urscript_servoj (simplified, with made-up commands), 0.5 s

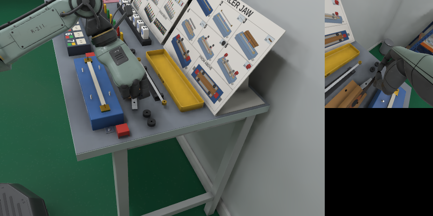R joints 9 17 97 -27 -94 72, 635 -169 876, 19 12 -97, 11 -99 -10, 1, tips 23 41 129, 25 69 131, 8 54 76, -14 52 67. Torso joints 667. Base. Camera 375 -690 1361, 42 60 -68, 86 -51 7
servoj([0.1583, 0.3028, 1.6868, -0.4795, -1.6417, 1.2586])
rq_move(254)
set_thumb([0.023, 0.041, 0.129])
set_index([0.025, 0.069, 0.131])
set_middle([0.008, 0.054, 0.076])
set_ring([-0.014, 0.052, 0.067])
set_torso([0.667])
set_base([0.000, 0.000, 0.0000])

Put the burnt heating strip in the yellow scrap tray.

servoj([0.1383, 0.4429, 1.3769, -0.5085, -1.2578, 1.4542])
rq_move(255)
set_thumb([0.025, 0.061, 0.117])
set_index([0.028, 0.049, 0.118])
